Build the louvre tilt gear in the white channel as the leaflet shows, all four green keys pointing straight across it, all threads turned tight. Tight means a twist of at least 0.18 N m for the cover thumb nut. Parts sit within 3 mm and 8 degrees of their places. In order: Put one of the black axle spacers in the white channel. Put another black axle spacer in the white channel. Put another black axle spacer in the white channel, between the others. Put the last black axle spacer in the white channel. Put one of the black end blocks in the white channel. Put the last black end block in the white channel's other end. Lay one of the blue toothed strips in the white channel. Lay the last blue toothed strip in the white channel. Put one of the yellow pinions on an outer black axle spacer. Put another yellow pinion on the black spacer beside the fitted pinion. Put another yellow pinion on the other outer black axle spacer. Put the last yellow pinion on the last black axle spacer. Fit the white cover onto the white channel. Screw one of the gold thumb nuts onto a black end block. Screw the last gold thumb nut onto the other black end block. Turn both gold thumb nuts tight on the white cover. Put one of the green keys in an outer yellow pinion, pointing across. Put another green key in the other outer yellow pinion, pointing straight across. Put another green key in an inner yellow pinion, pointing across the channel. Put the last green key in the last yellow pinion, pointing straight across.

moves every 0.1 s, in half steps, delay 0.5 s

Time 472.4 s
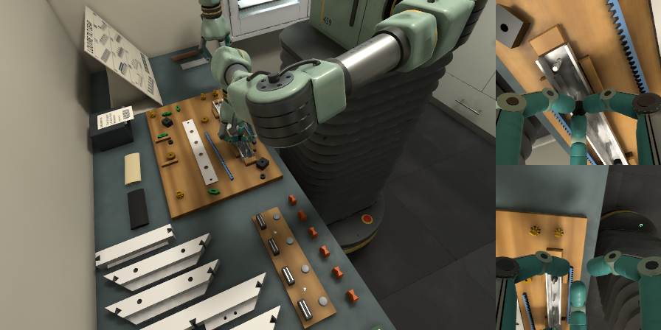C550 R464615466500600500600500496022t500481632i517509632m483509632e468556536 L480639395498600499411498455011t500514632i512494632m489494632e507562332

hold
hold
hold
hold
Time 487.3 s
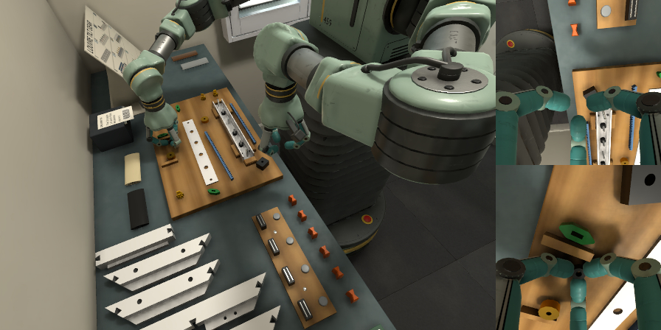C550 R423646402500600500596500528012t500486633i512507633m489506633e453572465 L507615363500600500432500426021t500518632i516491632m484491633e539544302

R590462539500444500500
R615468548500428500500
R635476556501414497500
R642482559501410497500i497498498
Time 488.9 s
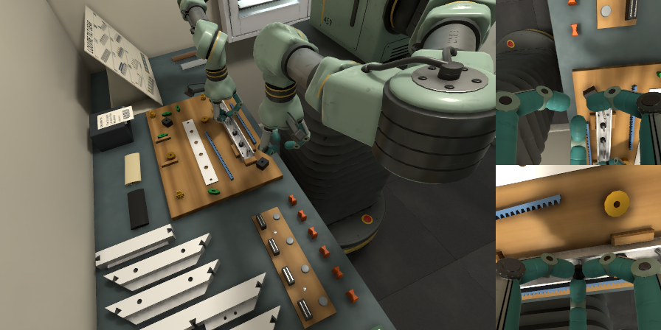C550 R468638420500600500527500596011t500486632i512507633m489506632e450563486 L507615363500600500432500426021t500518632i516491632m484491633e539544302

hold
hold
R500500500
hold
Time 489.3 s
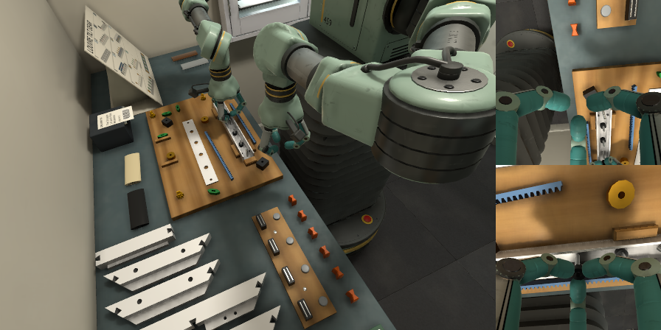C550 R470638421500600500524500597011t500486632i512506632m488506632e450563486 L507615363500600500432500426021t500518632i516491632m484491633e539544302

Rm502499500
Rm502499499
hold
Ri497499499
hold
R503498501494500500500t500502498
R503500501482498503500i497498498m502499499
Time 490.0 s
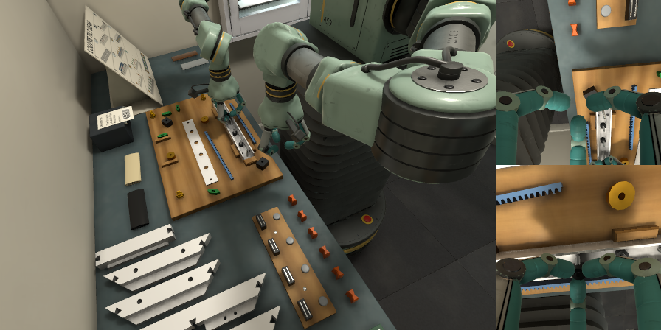C550 R470639421500600500524500597011t500486632i512506632m488506632e450563486 L507615363500600500432500426021t500518632i516491632m484491633e539544302

R503502501477498502500
R501504502
R501504502
R501506502
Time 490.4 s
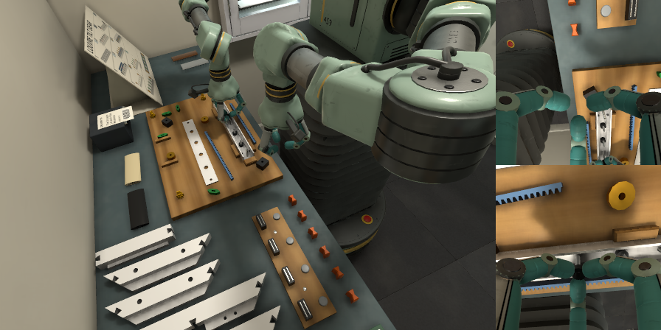C550 R470639421500600500524500597011t500486632i512507632m489506632e450563486 L507615363500600500432500426021t500518632i516491632m484491633e539544302

R502506499
R503506501
R503504501
hold
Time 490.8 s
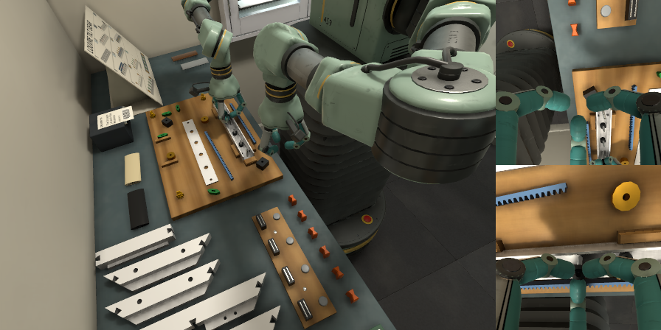C550 R470639420499600491523509597011t500487632i512507632m488506632e451565492 L507615363500600500432500426021t500518632i516491632m484491633e539544302

hold
hold
Ri498498499
Rt500501500i499499500m501500500
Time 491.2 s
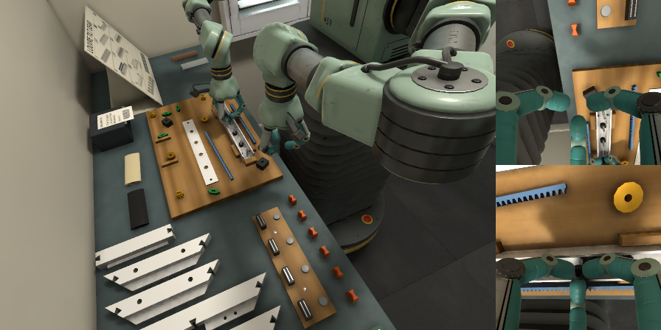C550 R470640420499599490523510597011t500487632i512507632m488506632e451567493 L507615363500600500432500426021t500518632i516491632m484491633e539544302

Rt500499500i501500500m499500500
Rt500498500i502501500m498501500
Rt500496500i503502500m497502500
Rm497502500
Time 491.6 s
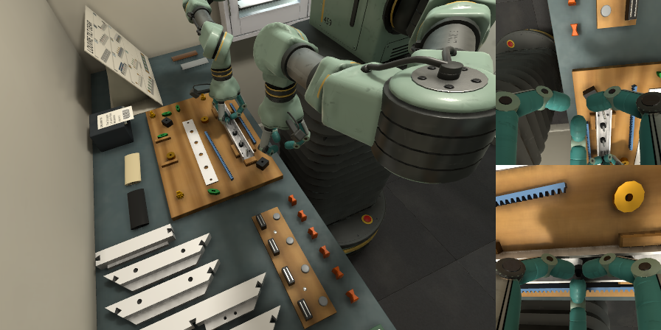C550 R470641421499599490523510597011t500487632i512507632m488506632e451567493 L507615363500600500432500426021t500518632i516491632m484491633e539544302

Ri502502500m497502500
hold
R503496501
R503482501
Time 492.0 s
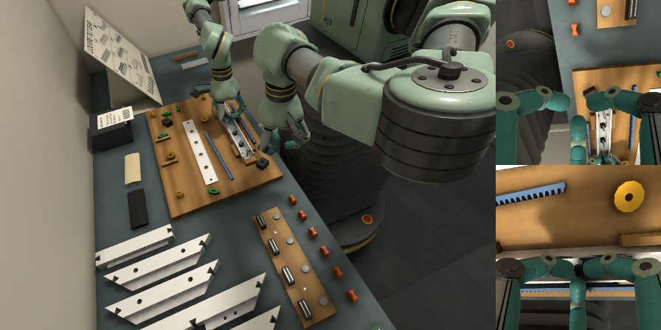C550 R470641421499599490523510597013t500486632i513507633m488506632e451567492 L507615363500600500432500426021t500518632i516491632m484491633e539544302

R502468499503500501500
R500458500513500499500t500499500
R501460497521500498500
R502470499520500497500i501500500
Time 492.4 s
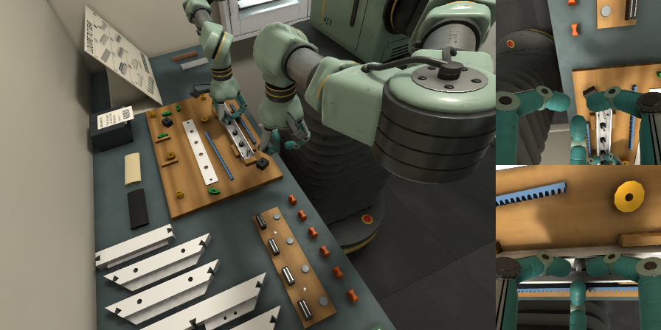C550 R470641421499599490523510597020t500482632i516509633m484508632e451567492 L507615363500600500432500426021t500518632i516491632m484491633e539544302

R502482499t500499501
Rm499501501
hold
hold
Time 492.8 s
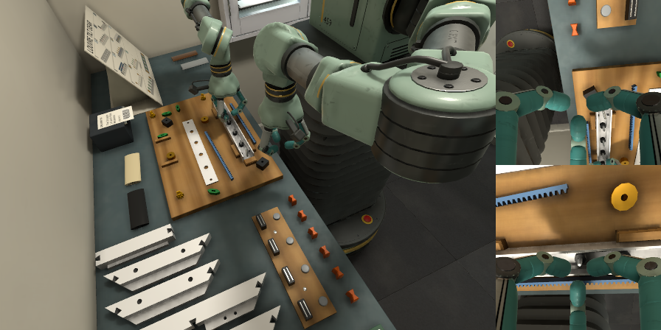C550 R470637421499600493523507597021t500482632i516510633m484509632e451564491 L507615363500600500432500426021t500518632i516491632m484491633e539544302

hold
R488494502500508500500t500496500i503502500m497502500
R472488504500516500500t500491500i508505500m492505500
R446486505500530500500
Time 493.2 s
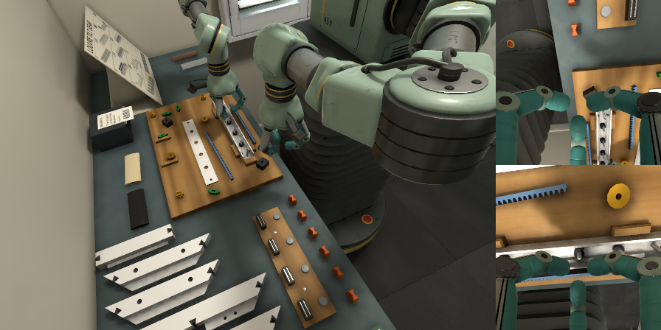C550 R470634420500600500523500597022t500481633i517510633m484509632e450560486 L507615363500600500432500426021t500518632i516491632m484491633e539544302

R424488508500542500500
R395492510499556503500
R375494513501566502500t500499500
R358498515500574500500
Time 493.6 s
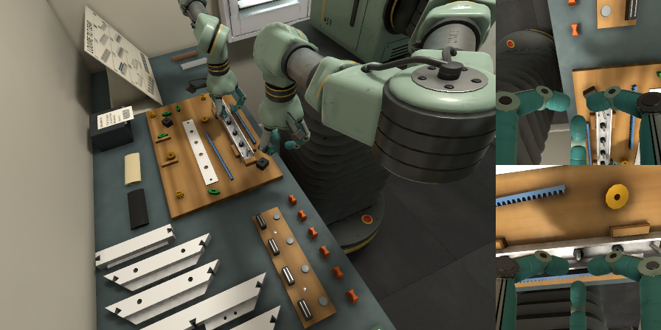C550 R469634421500600500525500597026t500479633i518510633m482510633e450560486 L507615363500600500432500426021t500518632i516491632m484491633e539544302

R352500516500578500500
R360504515498574501500
R372506512499568503500
R393508511499558503500
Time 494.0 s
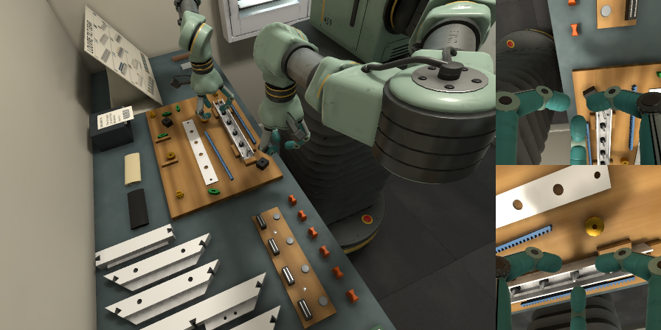C550 R458632421500600500543500590040t500472633i524514633m476514633e450559490 L507615363500600500432500426021t500518632i516491632m484491633e539544302

R412508510501548502500
R434510508501536502500
R453510505501524502500
R474508504501514502500
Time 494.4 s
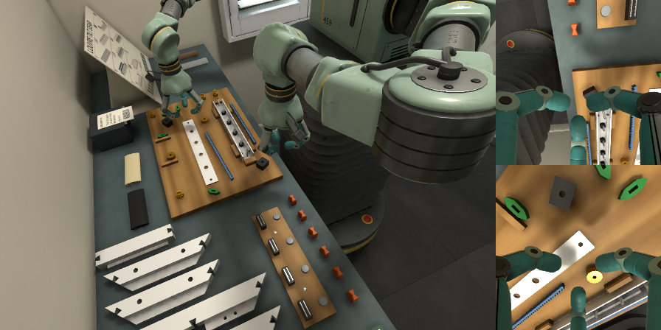C550 R433633423501600500578499562041t500471633i525514633m475514633e450560491 L507615363500600500432500426021t500518632i516491632m484491633e539544302

hold
hold
hold
hold
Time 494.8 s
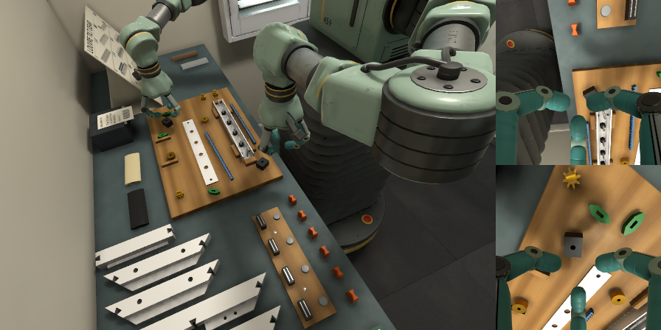C550 R419635425501600500592499540041t500471633i525514633m475514633e450562487 L507615363500600500432500426021t500518632i516491632m484491633e539544302

hold
hold
R504496499
hold
hold
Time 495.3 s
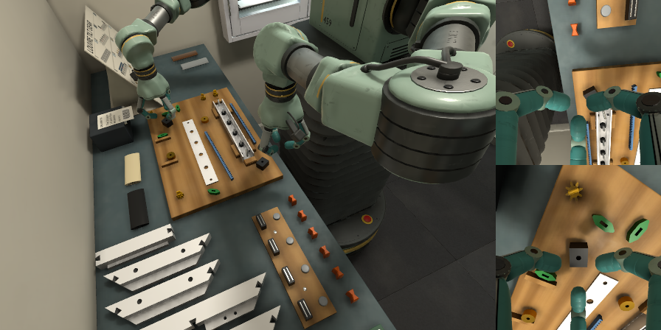C550 R416636425500600500593500536041t500471633i525514633m475514633e450563485 L507615363500600500432500426021t500518632i516491632m484491633e539544302

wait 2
R501510502
R501522504
R501534504
R501536504
R503532501
R503524501
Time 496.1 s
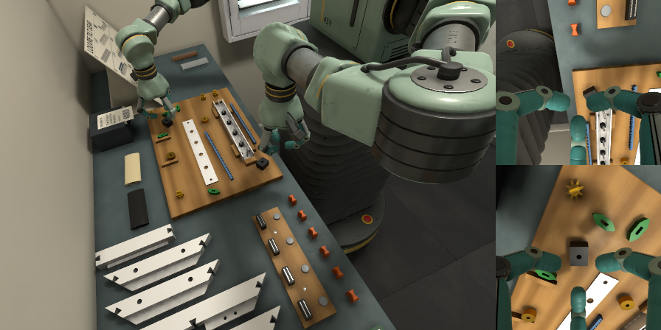C550 R416636425500600500593500536041t500471633i525514633m475514633e450563485 L507615363500600500432500426021t500518632i516491632m484491633e539544302

R503516501
R503510501
hold
hold
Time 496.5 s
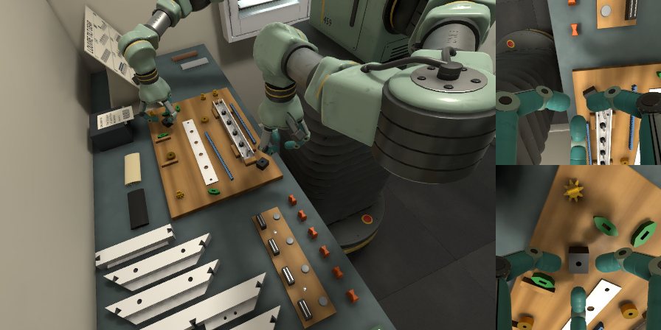C550 R416640425500600500593500536041t500471633i525514633m475514633e451566485 L507615363500600500432500426021t500518632i516491632m484491633e539544302

hold
hold
R503500501t500506500i495497500m505497500
R503502501
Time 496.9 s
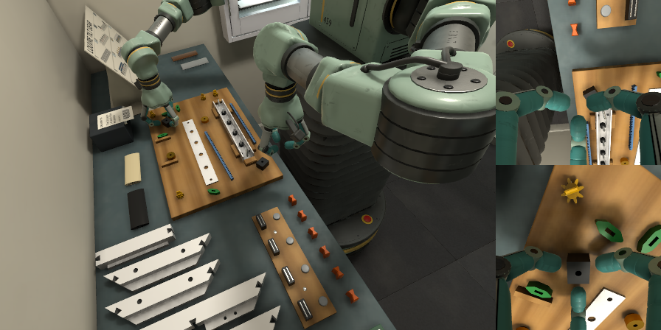C550 R416644425500600500593500536041t500471633i525514633m475514633e451568484 L507615363500600500432500426021t500518632i516491632m484491633e539544302

hold
Rt500503500i495497500m505497500
Rt500503500i495497500m505497500
Rm505497500
Rt500499499i499499499m501499499
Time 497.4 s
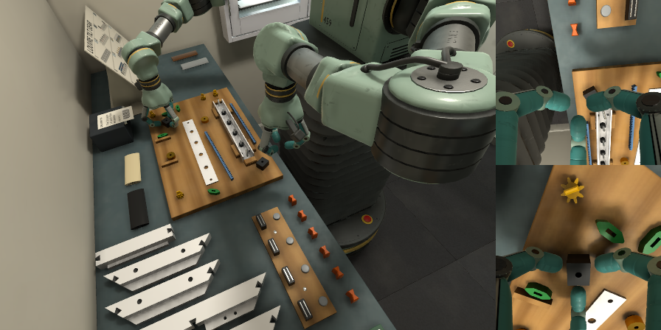C550 R416644425500600500593500536036t500474633i523513633m477513633e451568484 L507615363500600500432500426021t500518632i516491632m484491633e539544302

R503496501t500501498i496497497m503498497
R505484502498498501500t500503497i495496496m505497496
R510468505498494501500i495497497m504498497
R528454513500482500500m504498498
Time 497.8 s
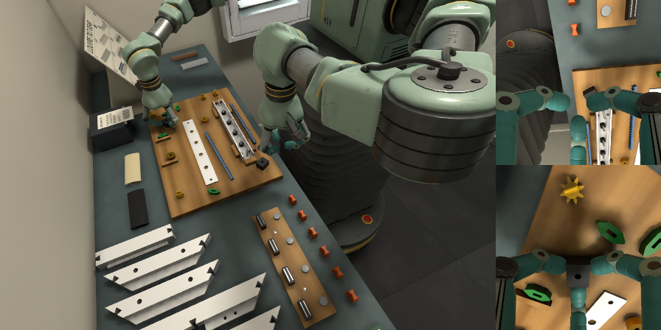C550 R416645425500600500593500536027t500478633i518511633m482510633e451569484 L507615363500600500432500426021t500518632i516491632m484491633e539544302

R552450523500464500500t500504499i495496497m502499500
R581452540500444500500i495495497
R607456549500426500500
R625466559500414500500
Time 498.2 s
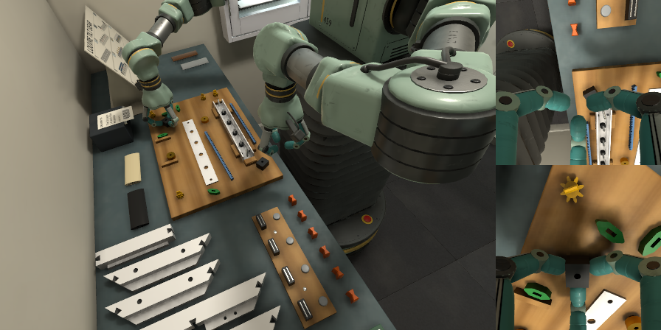C550 R416644425500600500593500536025t500477632i517510633m484509632e451569484 L507615363500600500432500426021t500518632i516491632m484491633e539544302

R632474561501406497500
R628484560501410497500
R617490554501416497500i496494496
R601496547501428497500
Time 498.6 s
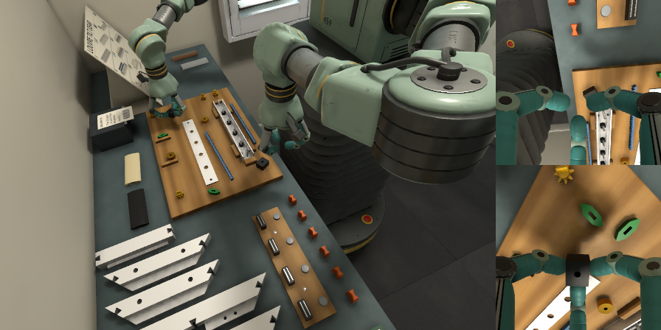C550 R425637429499600500584501555024t500478633i517511633m485508632e451564491 L507615363500600500432500426021t500518632i516491632m484491633e539544302

R585500538500440500500
R565506529500456500500
R546508521500468500500
hold
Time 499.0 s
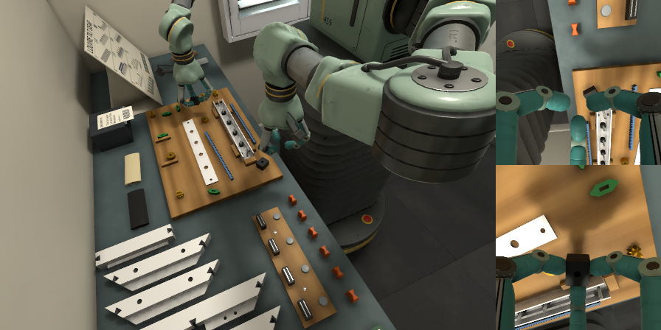C550 R444633438499600500548500588024t500478633i517511633m485508632e453558505 L507615363500600500432500426021t500518632i516491632m484491633e539544302

hold
R505500502
Rm501500500
hold
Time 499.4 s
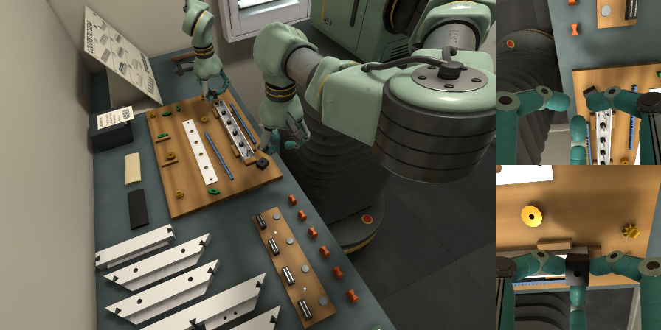C550 R457633444499600500518500598024t500478633i517510633m485508632e455557512 L507615363500600500432500426021t500518632i516491632m484491633e539544302

hold
R505502502495498508500
R508506503489496515500
R508506505489496515500
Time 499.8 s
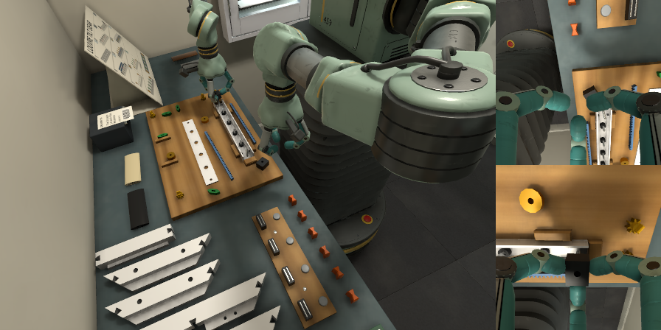C550 R459634445500600500512500599024t500478633i517510633m485508632e455557513 L507615363500600500432500426021t500518632i516491632m484491633e539544302

R506504504
R503504501496500506500
R502506499
R502510499
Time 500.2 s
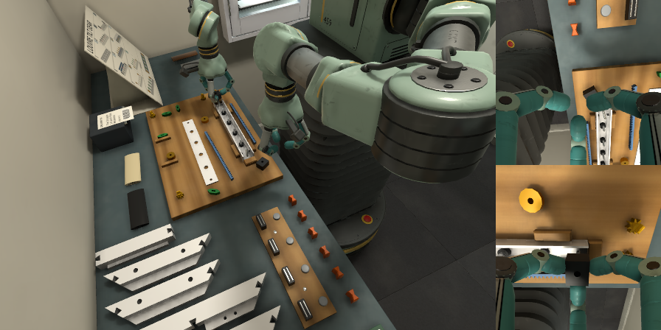C550 R459635445499600499512501599024t500478633i517510633m485508632e456557513 L507615363500600500432500426021t500518632i516491632m484491633e539544302

R503512501
R503514501
R503514501
R503514501
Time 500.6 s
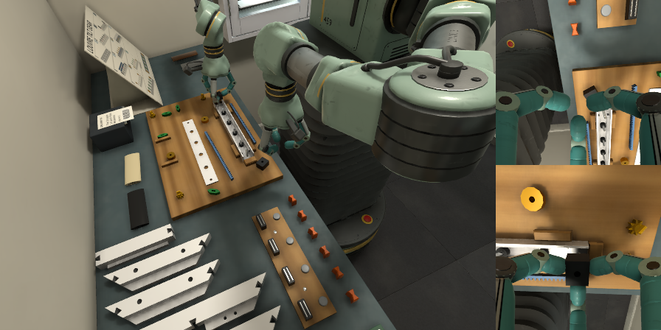C550 R460636446492600494510507599024t500478633i517510633m485508632e457559516 L507615363500600500432500426021t500518632i516491632m484491633e539544302

R502514499
hold
R502504499
hold
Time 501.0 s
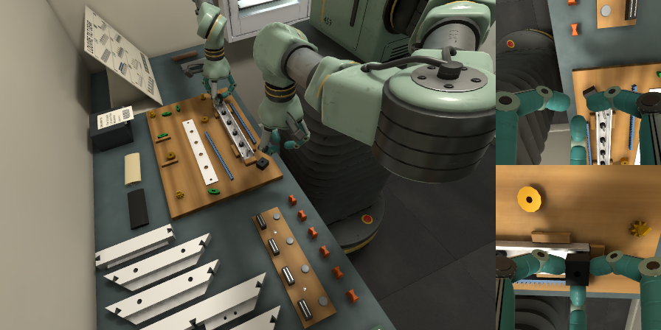C550 R460638446492599494510507599024t500478633i517510633m485508632e457560516 L507615363500600500432500426021t500518632i516491632m484491633e539544302

hold
hold
Rt500502499i498497498m501500500 Lt500509500i507495500m493496500
Rt500500501i499500500m501500500 Lt500510501i508495500m492495500
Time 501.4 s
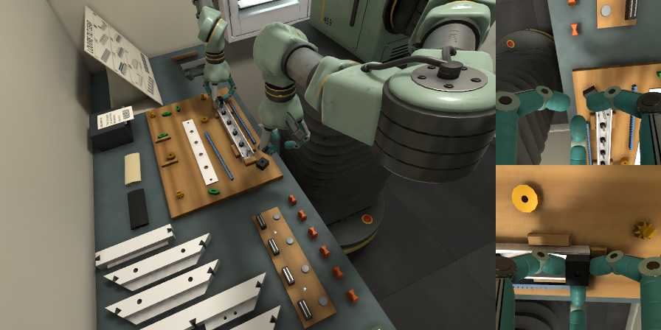C550 R460641445492599494510507599024t500478633i517510633m485508632e457562516 L507615363500600500432500426021t500518632i516491632m484491633e539544302

Rt500498500i501501500m499501500
Rt500497500i503502500m497502500 Li504498500
Rt500496499i504502500m496502500 Lt500501500m498499500
Rt500495499i505503499m492504500
Rt500498500i504502500
hold
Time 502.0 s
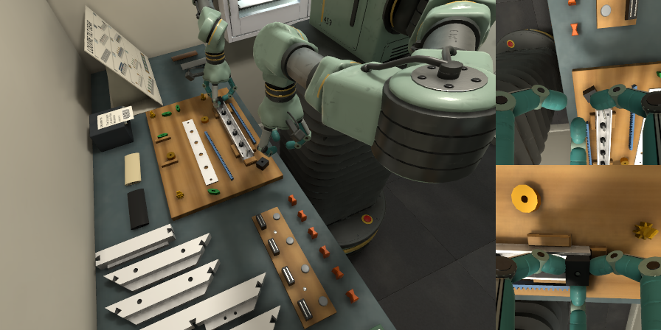C550 R460641445492599494510507599024t500478633i518511633m485508632e457562516 L507615363500600500432500426033t500525632i521488632m479488633e539544302

Rt500501500i501500500m498502500
hold
R503490501 L501496502500506500500
R503476501 L500492504500516500500
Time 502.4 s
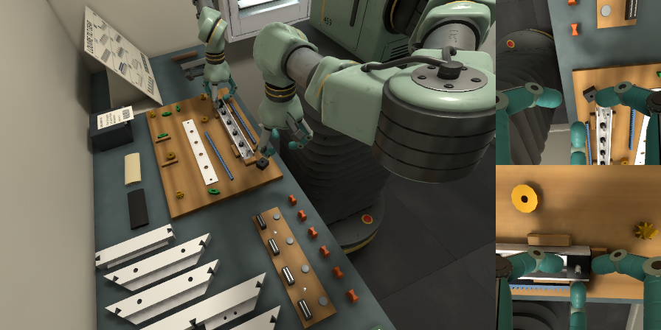C550 R460641445492599494510507599033t500473633i521513633m481510632e457562516 L507615363500600500432500426041t500528633i524486632m476486633e539544302

R501454502500504500500 L494488507500532500500
R502434506500510500500 L491490510500550500500
R503414514501530497500 L488494513500570500500
R508402527503556497500 L486498518500590500500
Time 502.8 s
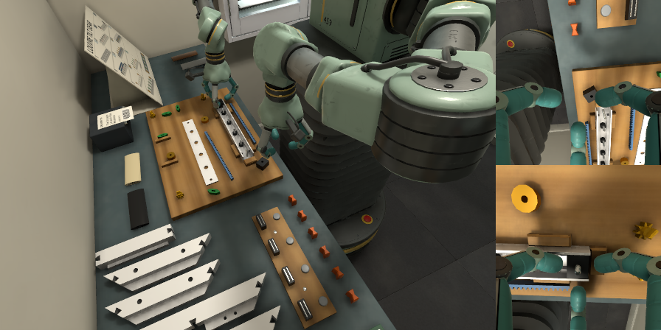C550 R460641445492599494510507599038t500473633i523514633m477513632e457562516 L507615363500600500432500426041t500528633i525486633m475486633e539544302

R510402539502584495500 L483502522500606500500
R511414551502606493500e519464538 L479508523500618500500e467476525
R513432557501618491500 L478514526500626500500e465476526
R512450560501622491500 L477520524500630500500
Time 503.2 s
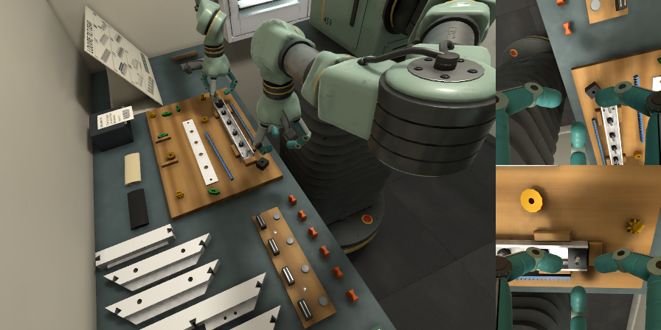C550 R460634446492599494513507599038t500473633i523514633m477514632e457559517 L506614364500600500420500440041t500528633i525486633m475486633e538543302

R512466555499616492500 L477528524500628500500
R510478550499606492500 L479534523500626500500
R510488543498592494500 L481544522501620502500
R510494537498578494500 L482552520501610502500
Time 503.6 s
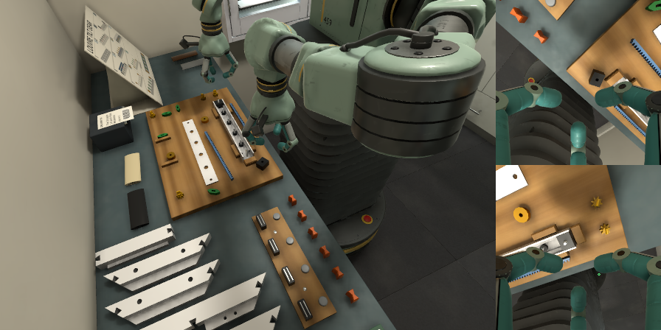C550 R461619452493600498556505583038t500473633i523514633m477514632e459552522 L503615367500600500400500494041t500528633i525486633m475486633e534540306

R509500529499562496500 L485560516500592500500
R508506521499546498500 L488564513500572500500
R505508513499530498500 L495562508500550500500
R502504506500518500500 L498552505
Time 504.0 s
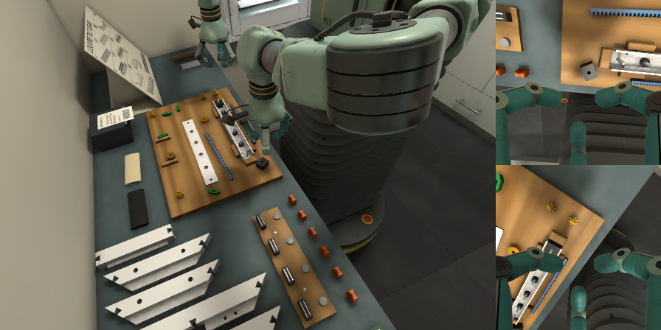C550 R463614460497600501591502541038t500473633i523514633m477514632e464552530 L499619370500600499415501552041t500528633i525486633m475486633e528537311

L501538502503514501500
hold
hold
hold
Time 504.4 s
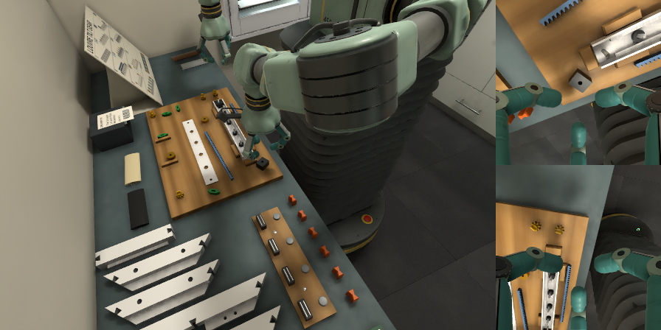C550 R464615466500600500600500501038t500473633i523514633m477514632e467554535 L496629374500600499458501591041t500528633i525486633m475486633e522540315

hold
hold
hold
hold
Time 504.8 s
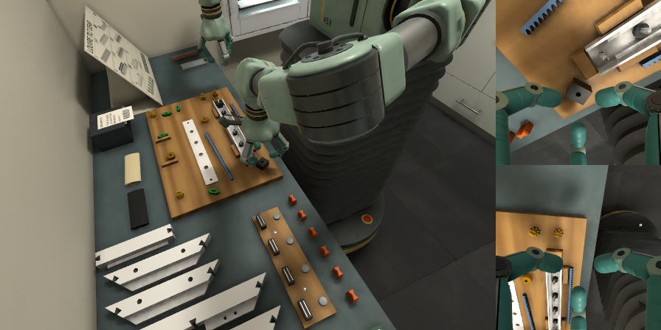C550 R464615466500600500600500495038t500473633i523514633m477514632e468555536 L496635374500600500466500594041t500528633i525486633m475486633e520545316

L503498497
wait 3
L503510497
L503522497
L503534497
L502536499
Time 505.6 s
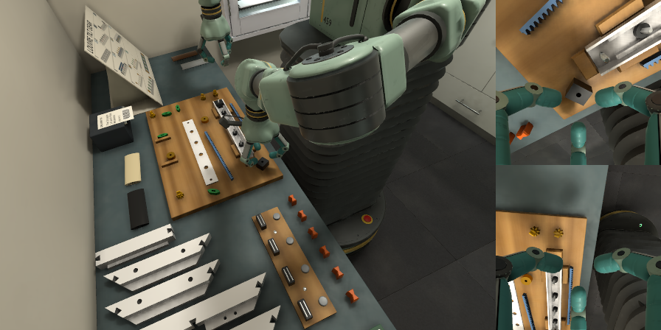C550 R464615466500600500600500495038t500473633i523514633m477514632e468555536 L496636374500600500466500594041t500528633i525486633m475486633e520545316

L502532499
L502524499
L502516499
L503510501
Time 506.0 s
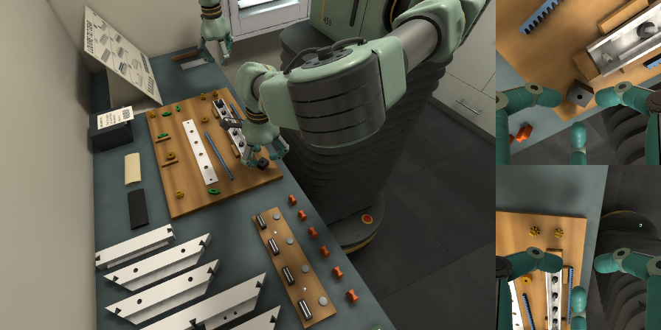C550 R464615466500600500600500495038t500473633i523514633m477514632e468555536 L496638373500600500466500594041t500528633i525486633m475486633e520546315

hold
hold
L502500499
Le497494503
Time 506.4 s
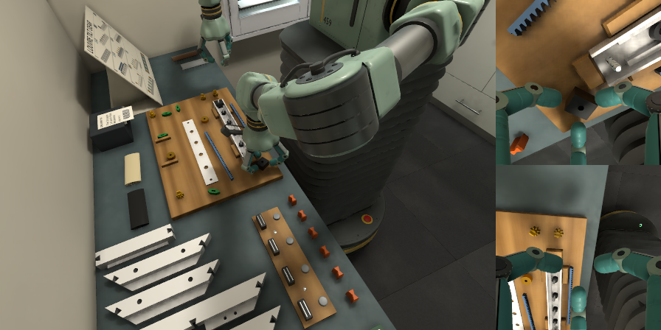C550 R464615466500600500600500495038t500473633i523514633m477514632e468555536 L496643373500600500466500594041t500528633i525486633m475486633e519550316

hold
hold
hold
L504498500t500495500i496502500m504502500
L504500500t500494500m505503500
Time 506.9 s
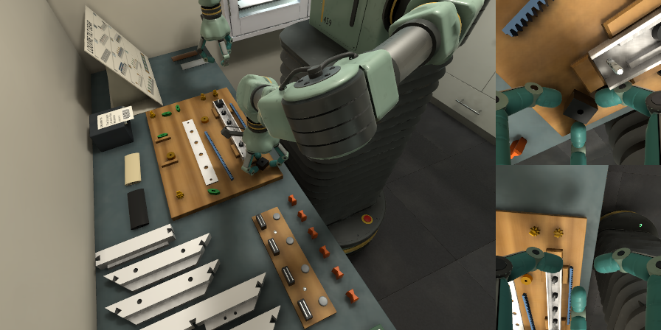C550 R464615466500600500600500495038t500473633i523514633m477514632e468555536 L496644374500600500466500594041t500528633i525486633m475486633e519552316

Li496502500
Lt500497500i496502500m505503500
Lt500497500i496502500m505503500
Li496503500m505503500
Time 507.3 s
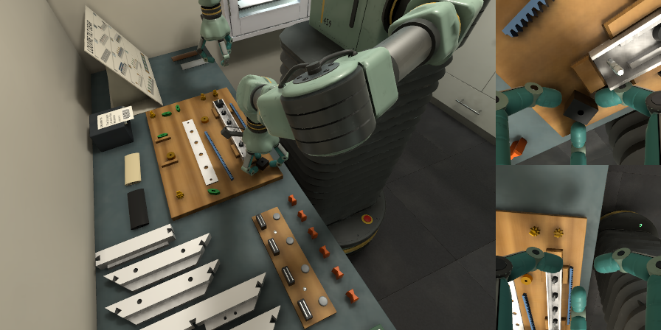C550 R464615466500600500600500495038t500473633i523514633m477514632e468555536 L496644373500600500466500594041t500528633i525486633m475486633e519551316

Lt500502499i496503500m500500499
Lt500500499i499501500m502502499
L502486499t500497498i497501498m504503497
L500472500498502501500i498500498
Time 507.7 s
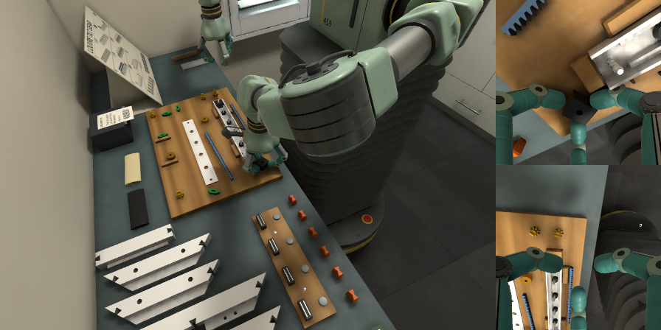C550 R464615466500600500600500495038t500473633i523514633m477514632e468555536 L496645374500600500466500594030t500523633i520488633m480489633e519551317

L496454506498508501500i498501498
L486442514500520500500
L471444526500538500500m504504498
L456452536500552500500
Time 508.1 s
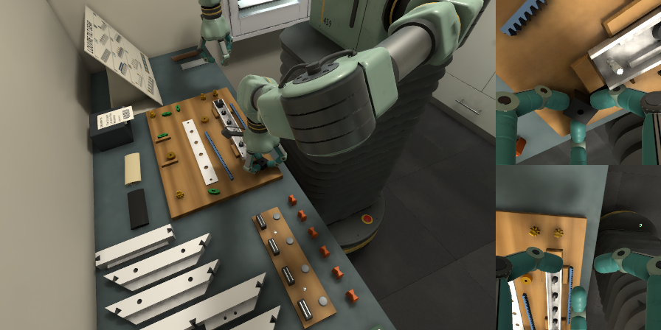C550 R464615466500600500600500495038t500473633i523514633m477514632e468555536 L496645374500600500466500594027t500523633i517491633m482489633e519551317

L452468542500558500500
L455484539500554500500
L466498530500544500500
L477506519500532500500m504505497
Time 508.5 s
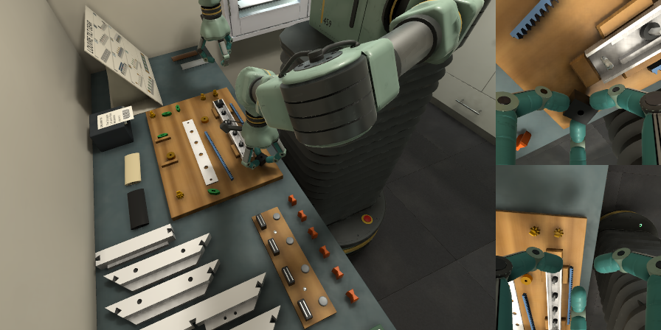C550 R464615466500600500600500495038t500473633i523514633m477514632e468555536 L495639374500600500470500595025t500522633i516490632m483489633e518547317

L489506511t500496498
hold
hold
hold
